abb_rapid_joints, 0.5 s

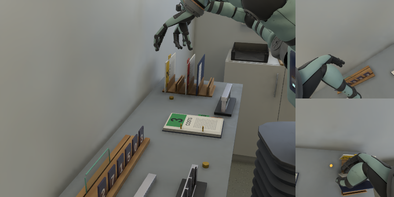R joints 31 101 -9 85 138 -115 98, 425 -521 247, -16 51 -84, 53 -68 -51, 22, tips 13 22 105, 18 56 105, 3 57 105. L joints 131 39 -85 92 120 -99 113, 483 -41 343, 0 0 -100, -100 0 0, 81, tips 13 10 103, 18 -89 104, 3 -90 105. Torso joints 238. Base. Camera 534 1004 571, 2 -93 -35, -100 -3 1
T_ROB_R: MoveAbsJ [31.3,100.9,-9.1,84.6,137.7,-114.7,98.2], vmax, fine, tool0;
T_ROB_R: g_MoveTo 21.7;
T_ROB_R: Set_thumb [12.9,22.2,104.5];
T_ROB_R: Set_index [17.5,56.4,105.0];
T_ROB_R: Set_middle [3.4,56.6,104.8];
T_ROB_L: MoveAbsJ [131.4,38.5,-84.6,92.5,120.4,-99.3,113.4], vmax, fine, tool0;
T_ROB_L: g_MoveTo 80.6;
T_ROB_L: Set_thumb [12.7,10.3,103.3];
T_ROB_L: Set_index [17.8,-89.1,104.3];
T_ROB_L: Set_middle [3.4,-89.5,105.2];
Set_torso [238.4];
Set_base [0.0,0.0,0.0];

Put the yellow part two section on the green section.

T_ROB_R: MoveAbsJ [43.7,88.5,-0.7,66.9,113.2,-116.2,58.9], vmax, fine, tool0;
T_ROB_R: g_MoveTo 22.1;
T_ROB_R: Set_thumb [12.1,22.5,104.7];
T_ROB_R: Set_index [17.5,56.8,105.0];
T_ROB_R: Set_middle [3.6,57.2,104.9];
T_ROB_L: MoveAbsJ [131.5,38.5,-84.5,92.5,120.6,-99.4,113.5], vmax, fine, tool0;
Set_base [0.3,0.0,0.0];
